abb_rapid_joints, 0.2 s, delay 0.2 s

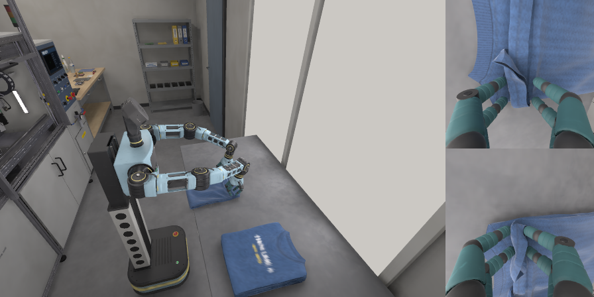R joints 85 3 -104 36 106 -90 -151, 555 -89 855, -26 -1 -97, -96 -4 26, 18, tips 19 -20 129, 19 14 128, -19 15 128, -19 -14 128. L joints 86 11 -104 47 -74 88 -143, 547 112 855, -26 -1 -97, -97 -4 26, 40, tips 19 28 131, 19 -28 131, -19 -28 131, -19 28 131. Torso joints 678. Base. Camera 273 -968 1810, 20 81 -56, 97 -24 1
T_ROB_R: MoveAbsJ [84.6,2.9,-104.3,35.6,106.1,-90.2,-150.6], vmax, fine, tool0;
T_ROB_R: g_MoveTo 17.8;
T_ROB_R: Set_thumb [18.9,-20.0,129.3];
T_ROB_R: Set_index [18.6,14.0,128.0];
T_ROB_R: Set_middle [-18.6,15.3,127.7];
T_ROB_R: Set_ring [-18.6,-14.5,127.9];
T_ROB_L: MoveAbsJ [85.6,11.3,-103.8,47.2,-74.1,88.1,-143.1], vmax, fine, tool0;
T_ROB_L: g_MoveTo 40.1;
T_ROB_L: Set_thumb [18.6,28.3,130.7];
T_ROB_L: Set_index [18.6,-28.0,130.8];
T_ROB_L: Set_middle [-18.6,-28.2,131.0];
T_ROB_L: Set_ring [-18.6,28.3,131.0];
Set_torso [678.0];
Set_base [0.0,0.0,0.0];

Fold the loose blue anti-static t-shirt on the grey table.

T_ROB_R: MoveAbsJ [85.1,2.5,-104.2,34.9,104.6,-87.6,-150.9], vmax, fine, tool0;
T_ROB_R: g_MoveTo 18.4;
T_ROB_R: Set_thumb [18.9,-18.9,130.2];
T_ROB_R: Set_index [18.6,15.3,130.0];
T_ROB_R: Set_middle [-18.6,16.1,129.4];
T_ROB_R: Set_ring [-18.6,-16.0,129.9];
T_ROB_L: MoveAbsJ [86.3,11.3,-104.0,47.3,-75.8,85.6,-143.2], vmax, fine, tool0;
T_ROB_L: g_MoveTo 40.0;
T_ROB_L: Set_thumb [18.6,28.3,130.6];
T_ROB_L: Set_index [18.6,-28.3,130.7];
T_ROB_L: Set_middle [-18.6,-28.9,130.8];
T_ROB_L: Set_ring [-18.6,28.6,130.9];
Set_base [0.1,0.0,0.0];
